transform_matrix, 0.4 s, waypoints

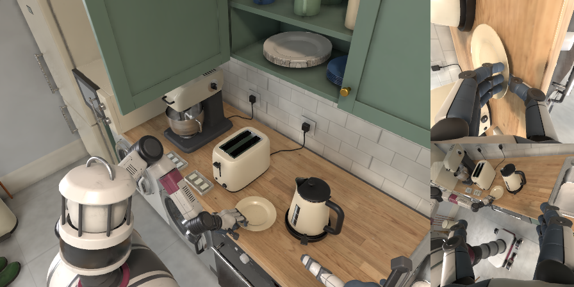R 380 -317 1448, 48 58 -66, 47 -81 -37, 126, tips 0 -75 145, 23 74 147, 0 74 147, -23 74 147. L 565 167 936, 76 -8 -65, -65 7 -76, 0, tips 0 13 146, 23 -6 144, 0 -4 144, -23 -5 145. Camera 51 -397 2045, 45 60 -66, 75 -65 -8
right matrix: 0.741 0.465 0.484 0.380 0.129 -0.806 0.578 -0.317 0.659 -0.367 -0.657 1.448; gripper: 0.126; thumb: 0.000 -0.075 0.145; index: 0.023 0.074 0.147; middle: 0.000 0.074 0.147; ring: -0.023 0.074 0.147
left matrix: -0.105 -0.647 0.755 0.565 -0.994 0.071 -0.077 0.167 -0.004 -0.759 -0.651 0.936; gripper: 0.000; thumb: 0.000 0.013 0.146; index: 0.023 -0.006 0.144; middle: 0.000 -0.004 0.144; ring: -0.023 -0.005 0.145

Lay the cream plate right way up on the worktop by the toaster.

right matrix: 0.742 0.465 0.483 0.381 0.129 -0.806 0.578 -0.316 0.658 -0.367 -0.657 1.448
left matrix: -0.105 -0.654 0.749 0.561 -0.994 0.072 -0.076 0.168 -0.004 -0.753 -0.658 0.934; gripper: 0.009; thumb: 0.000 0.018 0.146; index: 0.023 -0.010 0.144; middle: 0.000 -0.010 0.145; ring: -0.023 -0.010 0.145
